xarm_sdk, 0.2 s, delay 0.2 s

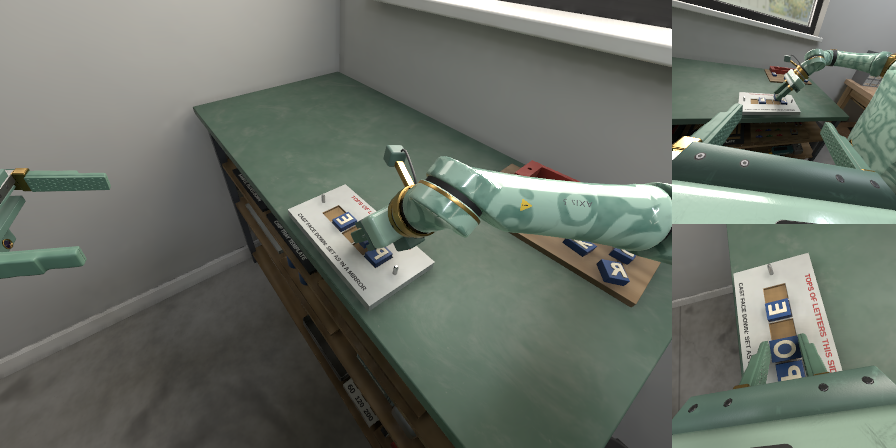R 517 -61 59, 50 34 -80, 56 -83 0, 39. L 399 275 214, 29 -93 -21, -95 -30 -2, 110. Base. Camera 172 0 432, 69 0 -72, -1 -100 0
right.set_servo_cartesian([516.9, -60.7, 58.6, 179.8, -37.0, 34.3])
right.set_gripper_position(302)
left.set_servo_cartesian([399.1, 274.5, 213.5, -174.8, -78.1, -77.8])
left.set_gripper_position(850)
base.move(0.0, 0.0, 0.0)

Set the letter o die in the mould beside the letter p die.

right.set_servo_cartesian([516.9, -59.9, 50.2, 180.1, -36.5, 34.1])
right.set_gripper_position(263)
left.set_servo_cartesian([399.1, 274.4, 213.6, -174.7, -78.1, -77.9])
base.move(0.0, -0.1, 0.0)
